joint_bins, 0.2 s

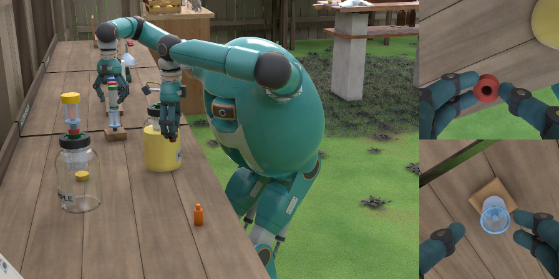R joints 70 109 -26 126 112 -93 -83, 376 -346 149, 0 0 -100, -64 77 0, 50, tips 0 -34 146, 12 33 146, -12 33 146. L joints 125 73 -73 115 -71 94 -70, 444 162 170, 1 0 -100, -78 -62 -1, 19, tips 0 18 145, 12 -18 147, -12 -19 147. Torso joints 372. Base. Camera 1230 1408 657, -56 -76 -33, -80 60 -2

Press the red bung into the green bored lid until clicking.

128 128 128 128 128 128 128 100 128 128 128 128 128 128 128 128 128 143 108 130 124 139 133 149 9 128 128 128 128 128 128 128 128 128 128 128 128 128
